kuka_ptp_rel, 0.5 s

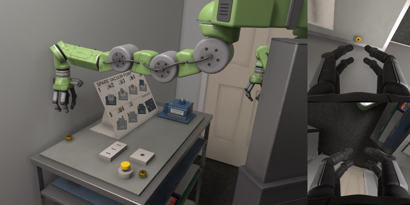R joints 20 -17 95 35 59 -147 -31, 475 -343 174, 0 0 -100, 34 94 0, 26, tips 19 -21 147, 18 21 146, -18 21 147, -18 -21 146. L joints 48 68 13 13 38 -115 -42, 506 670 181, 0 0 -100, -85 53 0, 26, tips 18 21 147, 18 -21 146, -18 -20 147, -18 21 146. Torso joints 758. Base. Camera -638 645 644, 88 -31 -36, -31 -95 5

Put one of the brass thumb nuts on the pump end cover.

R: PTP_REL {A1 -0.05, A2 -0.07, A3 -0.54, A4 0.17, A5 -0.80, A6 0.98, A7 -0.75}
R: GRIP(26.1)
L: PTP_REL {A1 -0.04, A2 0.27, A3 -1.54, A4 1.11, A5 -0.13, A6 0.22, A7 -0.08}
L: GRIP(26.0)
SET_torso({t1 -27.0})
